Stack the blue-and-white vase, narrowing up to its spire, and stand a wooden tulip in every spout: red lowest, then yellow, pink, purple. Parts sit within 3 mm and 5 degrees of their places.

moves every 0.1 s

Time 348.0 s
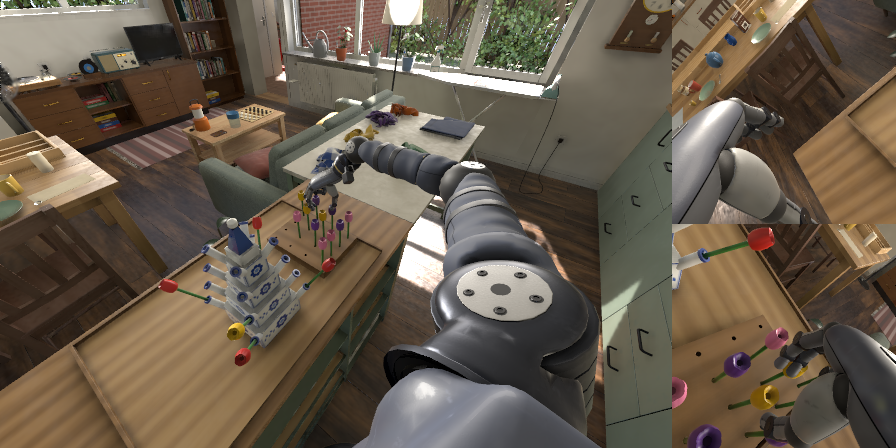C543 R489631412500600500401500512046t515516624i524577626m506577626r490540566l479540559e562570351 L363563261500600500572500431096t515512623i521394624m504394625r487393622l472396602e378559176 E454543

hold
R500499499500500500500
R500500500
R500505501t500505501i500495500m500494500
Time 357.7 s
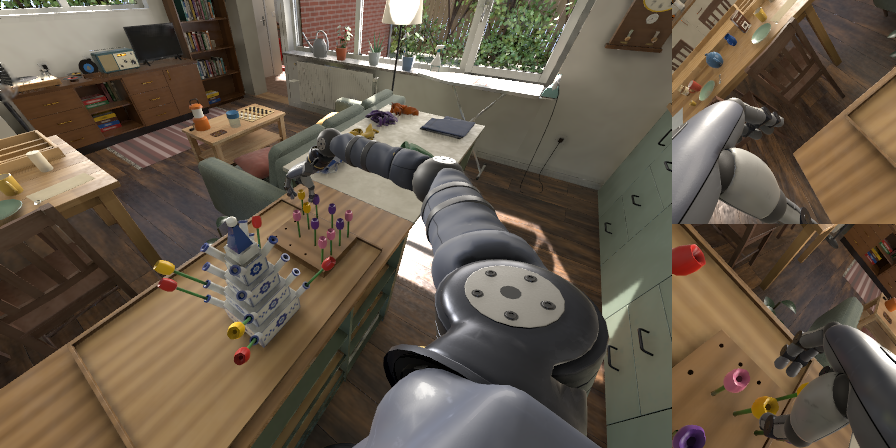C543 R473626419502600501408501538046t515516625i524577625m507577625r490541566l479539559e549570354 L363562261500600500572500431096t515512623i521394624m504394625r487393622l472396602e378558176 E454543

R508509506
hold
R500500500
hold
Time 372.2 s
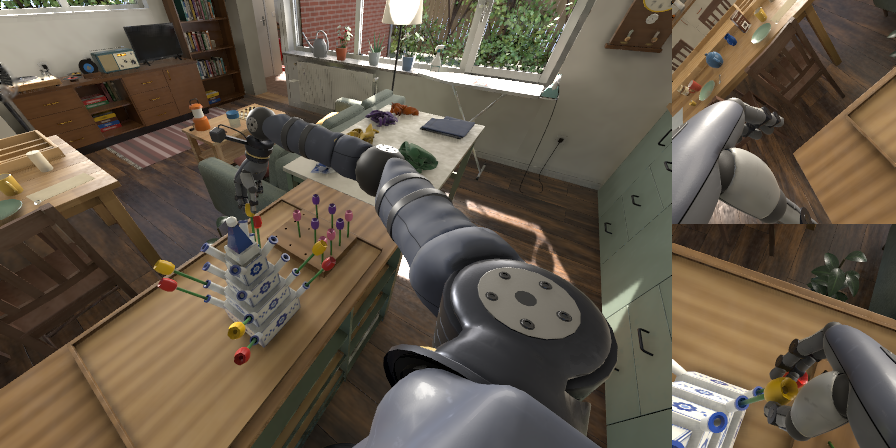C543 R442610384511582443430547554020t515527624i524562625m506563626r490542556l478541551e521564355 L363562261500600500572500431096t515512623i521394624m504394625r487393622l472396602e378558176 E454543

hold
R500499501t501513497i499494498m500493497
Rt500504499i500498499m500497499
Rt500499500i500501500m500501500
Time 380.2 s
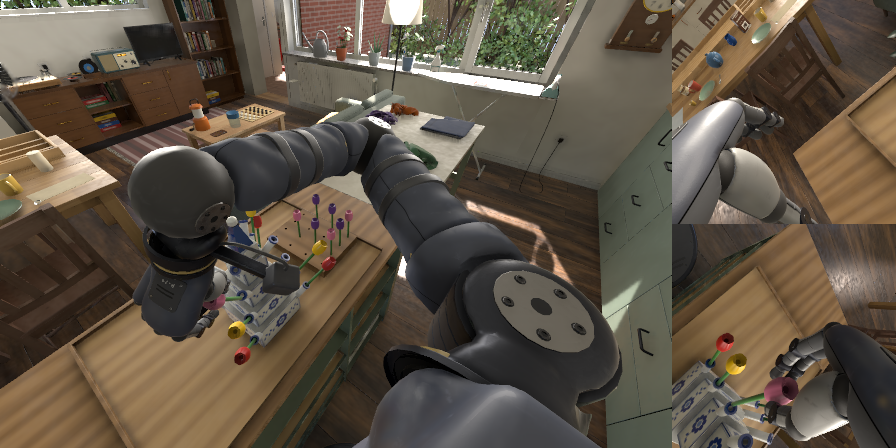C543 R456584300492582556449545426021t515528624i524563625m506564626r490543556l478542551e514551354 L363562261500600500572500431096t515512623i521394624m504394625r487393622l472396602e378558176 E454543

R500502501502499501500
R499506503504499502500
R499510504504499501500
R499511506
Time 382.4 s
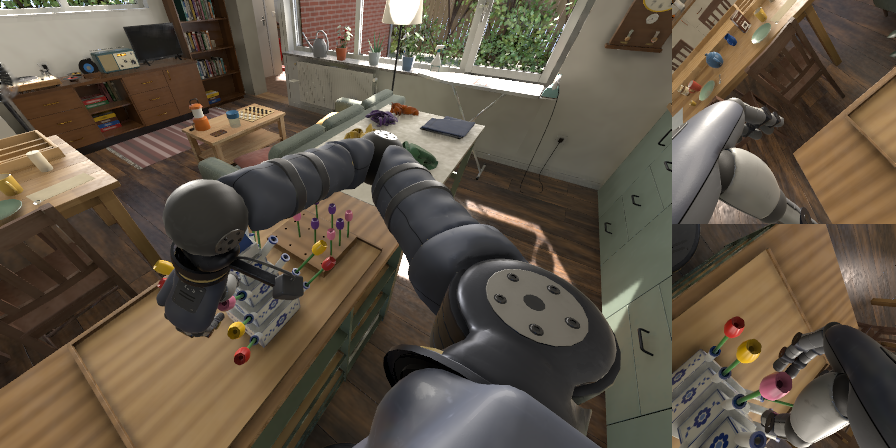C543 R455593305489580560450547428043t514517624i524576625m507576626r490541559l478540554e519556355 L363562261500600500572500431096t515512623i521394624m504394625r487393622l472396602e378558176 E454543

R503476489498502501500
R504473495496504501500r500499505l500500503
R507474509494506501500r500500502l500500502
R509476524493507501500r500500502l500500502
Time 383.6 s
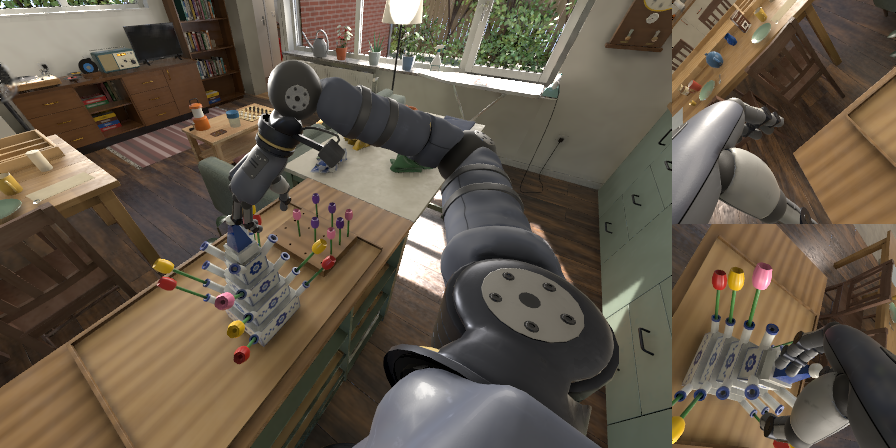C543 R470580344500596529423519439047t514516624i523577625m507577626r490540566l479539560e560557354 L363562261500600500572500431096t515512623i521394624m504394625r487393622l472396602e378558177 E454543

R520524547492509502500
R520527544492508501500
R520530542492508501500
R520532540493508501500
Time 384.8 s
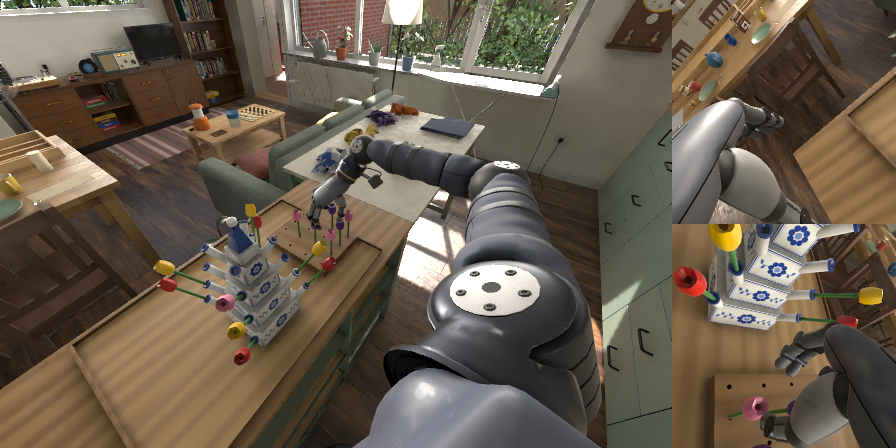C543 R495626388500600501408500461047t514516624i523577625m507577626r490540566l479539560e573568347 L363562261500600500572500431096t515512623i521394624m504394625r487393622l472396602e378558176 E454543

R504513504499501500500
hold
hold
hold
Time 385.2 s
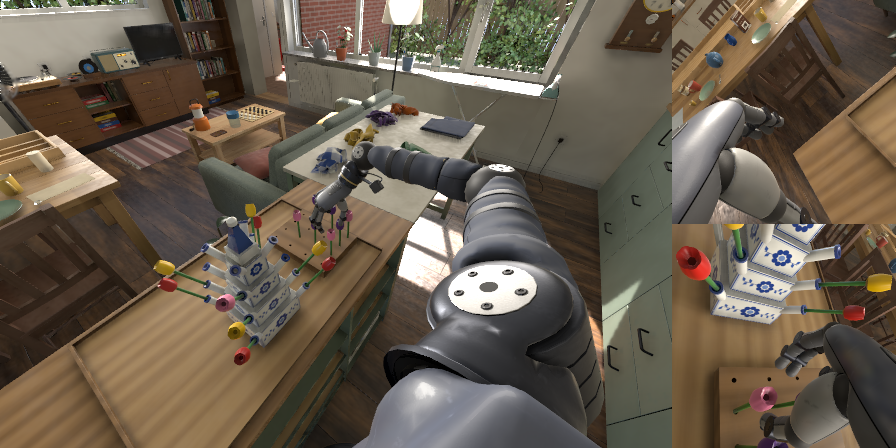C543 R496630389500600500408500461047t514516624i523577625m507577626r490540566l479539560e573569347 L363562261500600500572500431096t515512623i521394624m504394625r487393622l472396602e378558176 E454543

hold
R501511501t501505500i500495500m500494499e499498501
R501522502e495504502
R500524502501500500500t500505500m500494500
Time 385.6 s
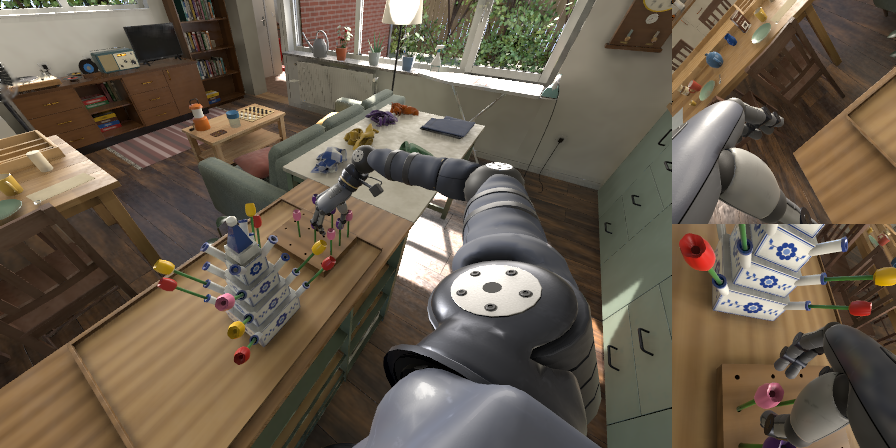C543 R497632389500600500408500461042t515518624i523575625m507575625r490540566l479539560e572569348 L363562261500600500572500431096t515512623i521394624m504394625r487393622l472396602e378558176 E454543

R500521501t500504500i500495500m500495500
R500512500t500504500m500495500
Rt500504500i500496500m500495500
Rt500504500i500495500m500495500
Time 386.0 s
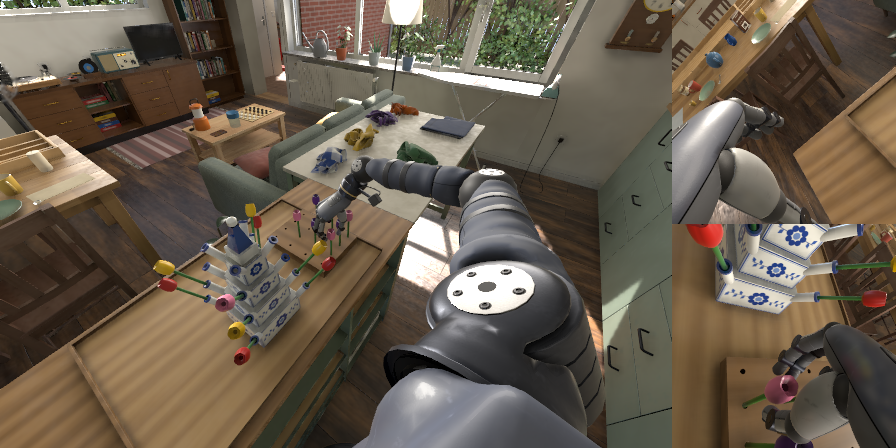C543 R496640389500600501408500461030t515523624i523569625m507567625r490540566l479539560e571571348 L363562261500600500572500431096t515512623i521394624m504394625r487393622l472396602e378558176 E454543

Rt500504500m500495500
Rt500505500i500495500m500495500
Rt499500500i500495500m500499500
Ri500495500
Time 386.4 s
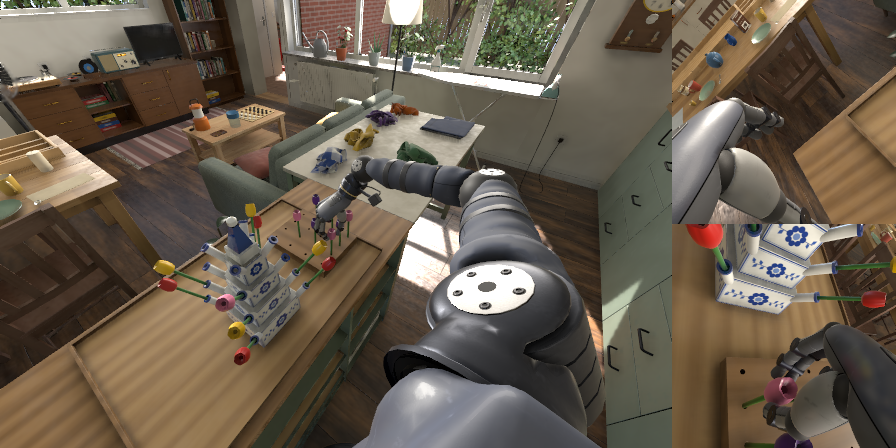C543 R496640389500600501408500461023t515526625i523564625m507564626r490540566l479539560e571571348 L363562261500600500572500431096t515512623i521394624m504394625r487393622l472396602e378558176 E454543

Rt500502499i500499500m500498499
Rt501510498i500499499m499495498r500500499l500500499
Rt502516497i500497499m499493498r500500497l500500497
R500498500t502515497i499495499l501500497
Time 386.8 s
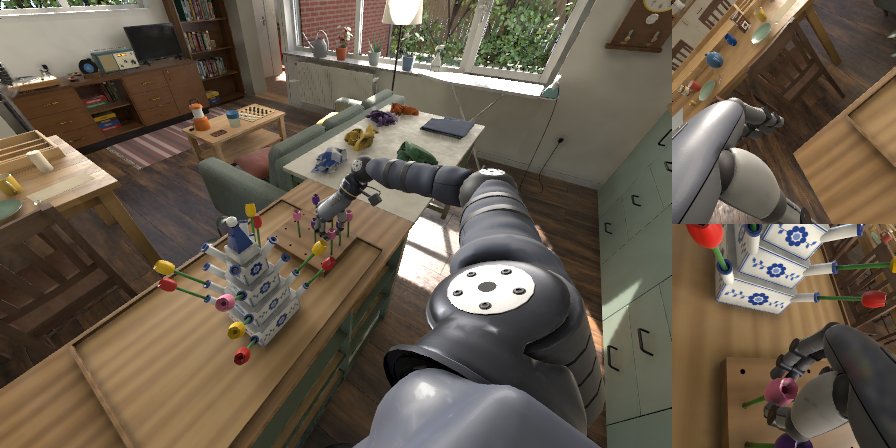C543 R496640389500600501408500461021t515527624i524563625m506563625r490540565l479539559e571571348 L363562261500600500572500431096t515512623i521394624m504394625r487393622l472396602e378558176 E454543

R500490500t501513497r500500497
R500479500i499494498m500492497r500500497l501501497
R499470499
R497465499500501499500r500500497
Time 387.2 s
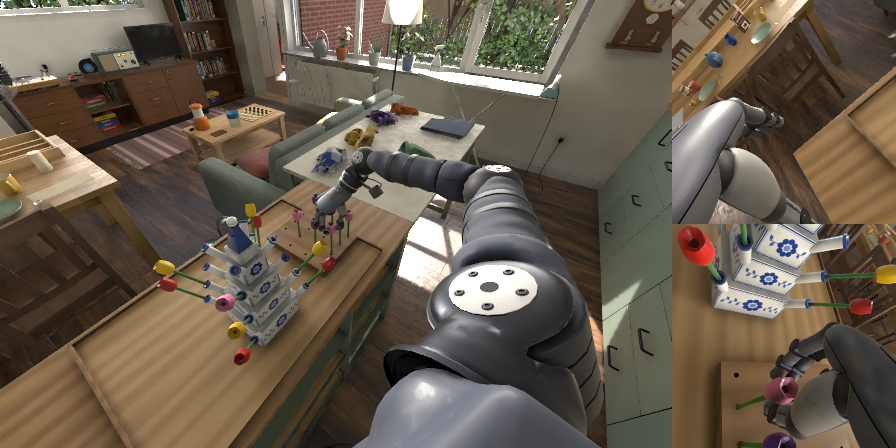C543 R496632389500600501408500461020t516528624i524563625m506563626r491540561l480540555e572569347 L363562261500600500572500431096t515512623i521394624m504394625r487393622l472396602e378558176 E454543

R490462500501504498500r500500497l500500498
R482461500502506496500
R472461498503507495500r499501497l500500498
R466460496503509495500
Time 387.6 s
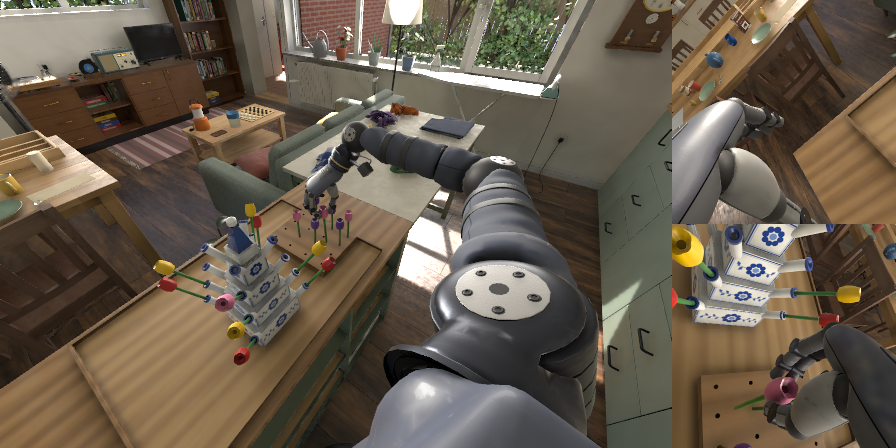C543 R489615389505600504405506469020t516528625i524563625m506563626r490540558l479540553e570566349 L363562261500600500572500431096t515512623i521394624m504394625r487393622l472396602e378558176 E454543

R462461495504510495500e477489511
R461463493504510494500r500501499l500501499e471489512
R460465491504510494500
R459468489504510494500
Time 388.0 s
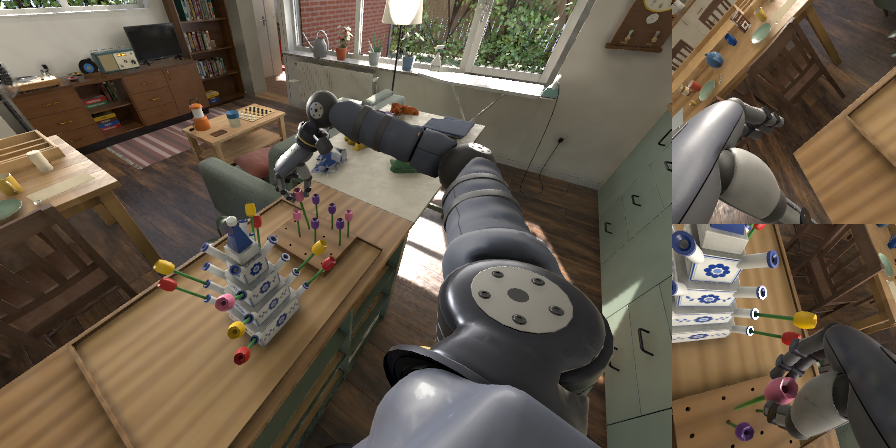C543 R473599387514599508403515484020t516528625i524563625m506563626r490541557l479541551e558561354 L363562261500600500572500431096t515512623i521394624m504394625r487393622l472396602e378558176 E454543

R458470487504510494500t500512497r500501499l500501499
R457471485505511494500
R456473483505511494500
R456475480504511493500
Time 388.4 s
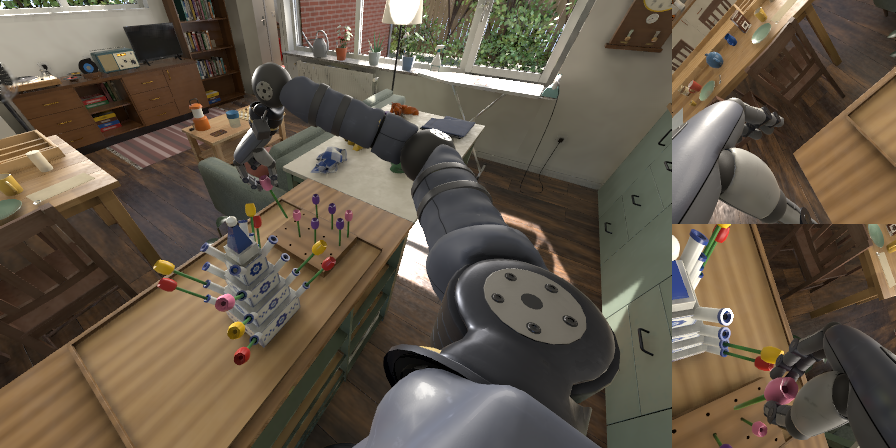C543 R457588381523597511403524498020t515528625i524563625m506563626r490542556l478542551e539556357 L363562261500600500572500431096t515512623i521394624m504394625r487393622l472396602e378558176 E454543

R456478478504511493500e450480498 Le500500499
R456480477505511494500e448478494
R456482475505510494500e448480489
R457485472505510494500e447482485
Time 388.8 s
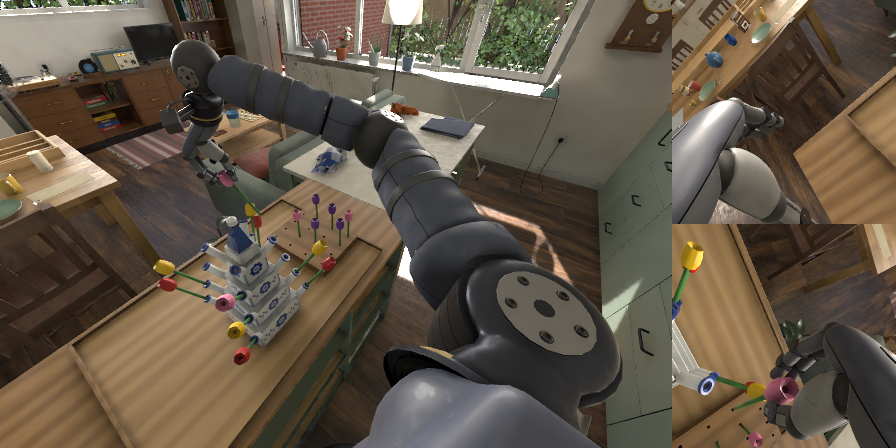C543 R439578372535593512407533516020t515528625i524563625m506563626r490542556l478542551e517548354 L363562261500600500572500431096t515512623i521394624m504394625r487393622l472396602e378559176 E454543

R457488470505510494500e446483480
R458492468504510494500e448485476
R460496465504510495500
R461499464504510495500
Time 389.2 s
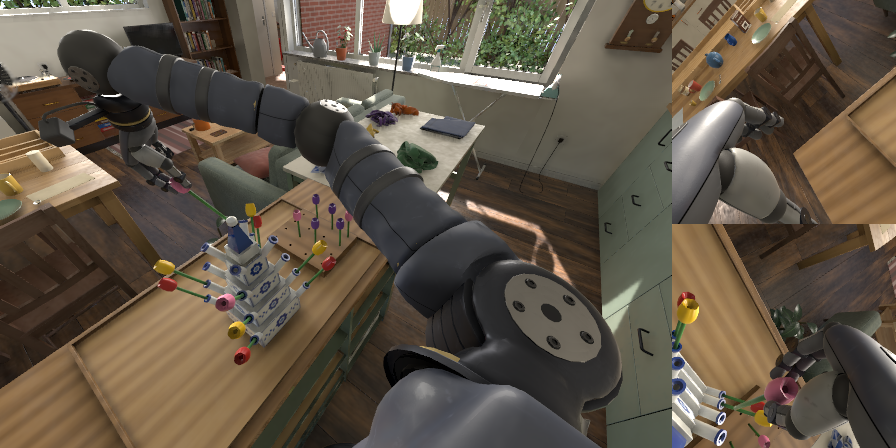C543 R419573356546588512415540534020t515528625i524563625m506563626r490542556l478542551e494541344 L363562261500600500572500431096t515512623i521394624m504394625r487393622l472396602e378558176 E454543

R465506462504509495500
R469511462504508495500
R478516467503507496500
R488519474502505497500
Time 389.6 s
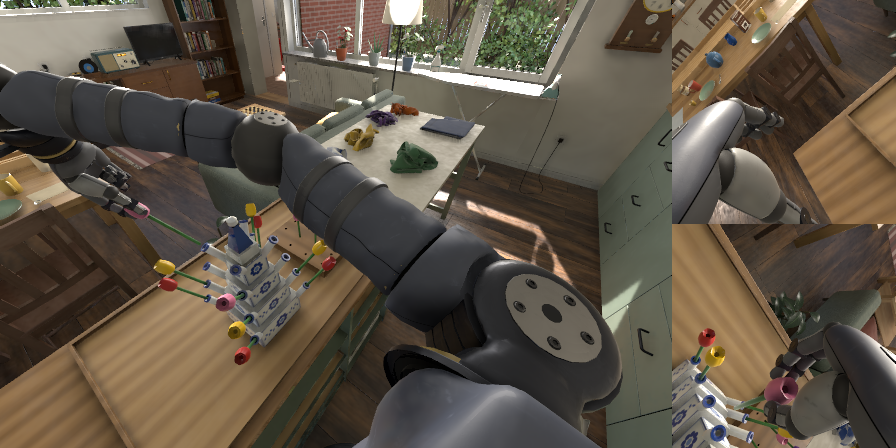C543 R407577342553584510422544545020t515528625i524563625m506563626r490542556l478542551e477541330 L363562261500600500572500431096t515512623i521394624m504394625r487393622l472396602e378558177 E454543

R498520485502504498500
R504518493501503499500
R505511498
Re501498502
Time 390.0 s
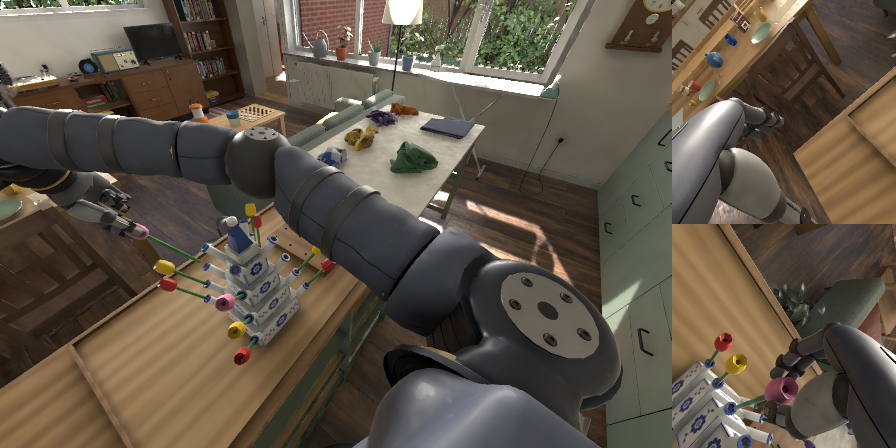C543 R406584336556582509426545551020t515528625i524563625m506563626r490542556l478542551e476545329 L363562261500600500572500431096t515512623i521394624m504394625r487393622l472396602e378558176 E454543

hold
hold
hold
hold
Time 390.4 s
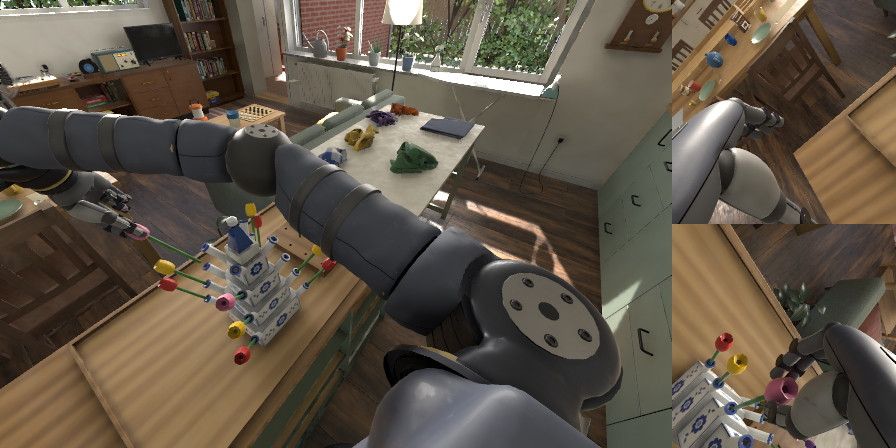C543 R406585336556582509426545551020t515528625i524563625m506563626r490542556l478542551e476544329 L363562261500600500572500431096t515512623i521394624m504394625r487393622l472396602e378558177 E454543

R502503501
R504506502499501500500
R506508502
R508510501
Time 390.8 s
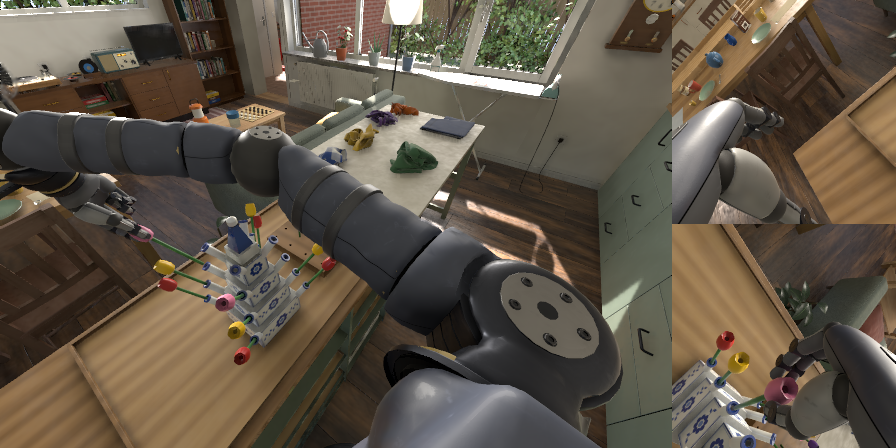C543 R407587336556582508427545551020t515528625i524563625m506563626r490542556l478542551e477546331 L363562261500600500572500431096t515512623i521394624m504394625r487393622l472396602e378558176 E454543

R510514501
R512516502
R511514502
R508511501
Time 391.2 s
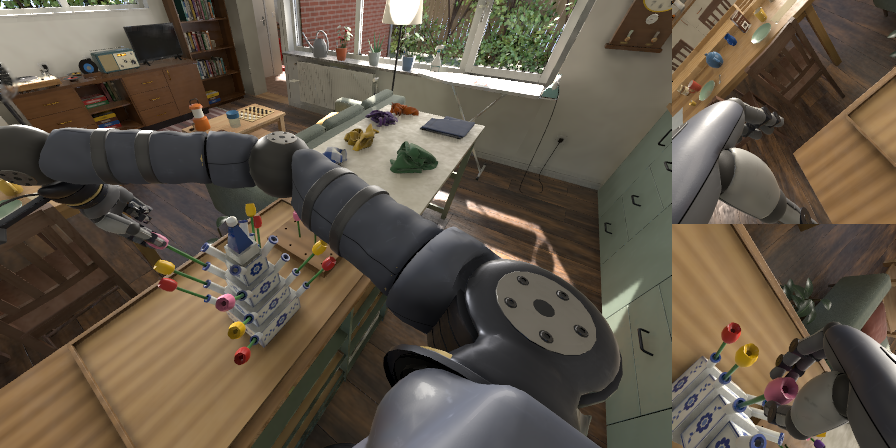C543 R412593337556582508427545551020t515528625i524563625m506563626r490542556l478542551e481550335 L363562261500600500572500431096t515512623i521394624m504394625r487393622l472396602e378558176 E454543

R504506500
hold
hold
hold
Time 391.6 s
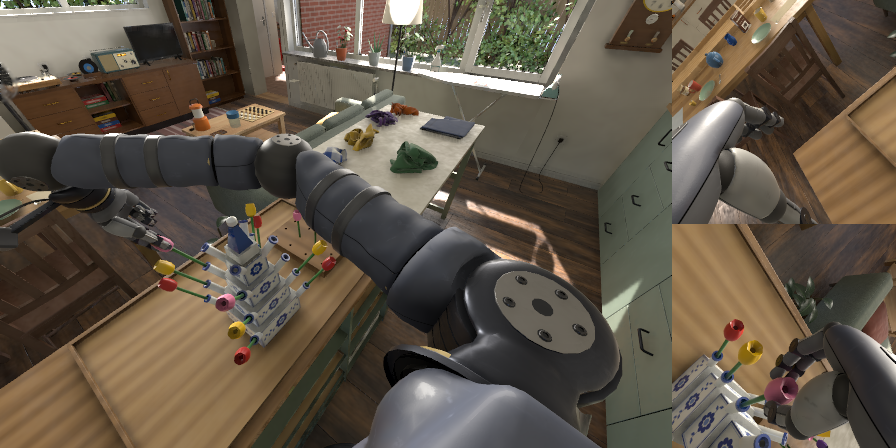C543 R413595337556582508427545551020t515528625i524563625m506563626r490542556l478542551e482551336 L363562261500600500572500431096t515512623i521394624m504394625r487393622l472396602e378558176 E454543

hold
hold
hold
R500499500t500509498i499496499m500494497r500501500
Rt500503499i500499499m500498499r500501500
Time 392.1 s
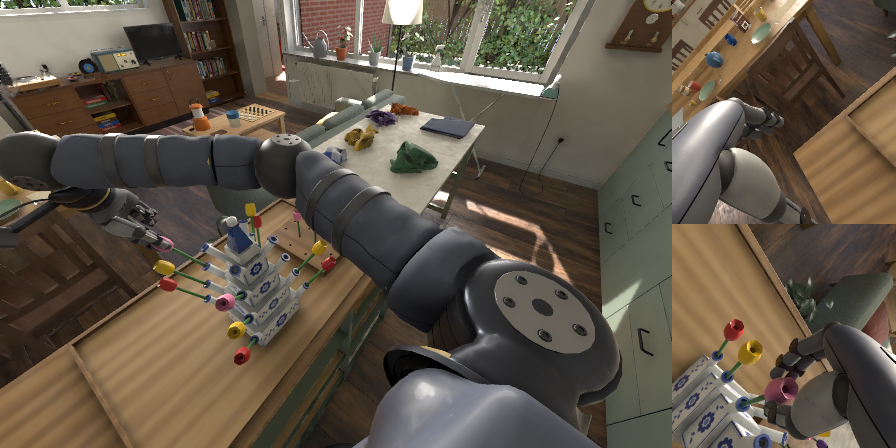C543 R413595337556582508427545551020t515528625i524563625m506563626r490542556l478542551e482551336 L363562261500600500572500431096t515512623i521394624m504394625r487393622l472396602e378558176 E454543

R500499500t500499500i500501500m500501500r500499500
Rt500498500i500502500m500502500r500499500
Rt500497500i500504500m500504500
Rt500496500i500505500m500504500
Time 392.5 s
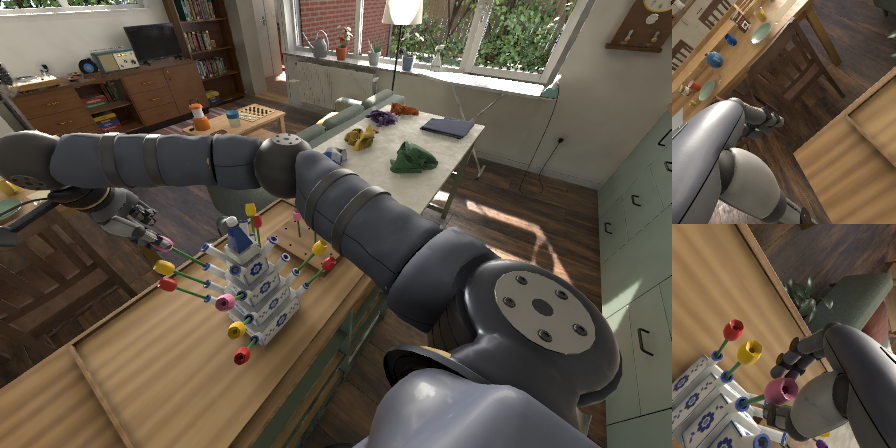C543 R413594337556582508427545551025t515525625i524565625m506566626r490542556l478542551e482550336 L363562261500600500572500431096t515512623i521394624m504394625r487393622l472396602e378558176 E454543

R499498500t500490500i500512500m500512500r500499502l501498502
R494492499t500492500r500499506l500498505
R490484499
R491482503500500502500
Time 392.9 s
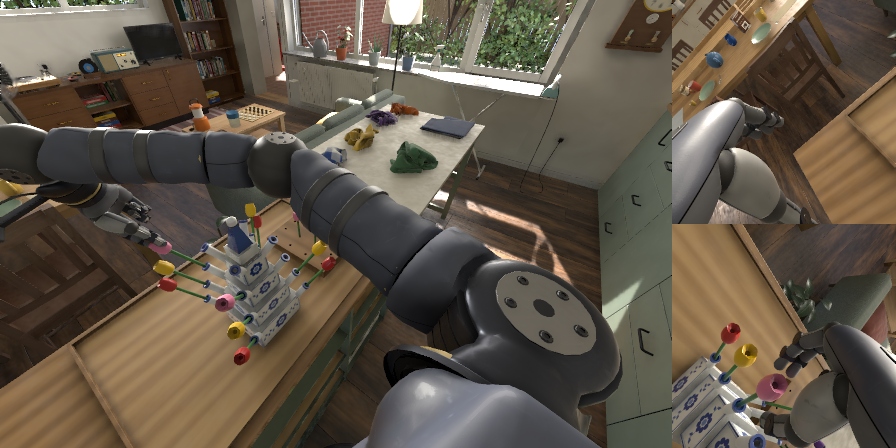C543 R410591337556582508427546551045t515517625i524576625m506577626r490541561l478540555e480548334 L363562261500600500572500431096t515512623i521394624m504394625r487393622l472396602e378558176 E454543

R496483510500499503500i500501500r500500502l501500504
R506487524499499505500r500500502l501499504
R516491537498499507500l501499503
R524496546498499508500r500500502l500500502e536501528
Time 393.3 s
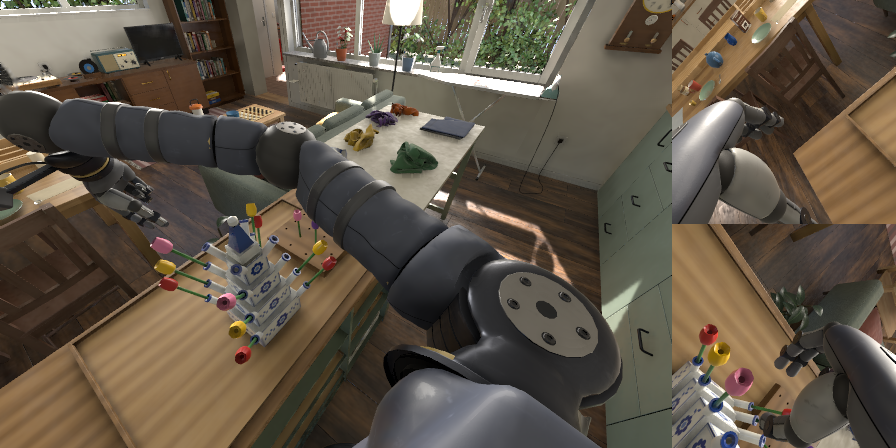C543 R412585346550586507423541549047t515516625i524577625m506578626r490541563l479539559e485547339 L363562261500600500572500431096t515512623i521394624m504394625r487393622l472396602e378558177 E454543

R528501548498498509500r500500502e542503529
R530504547498498510500
R531508545498498510500r500500502
R532511544499498510500
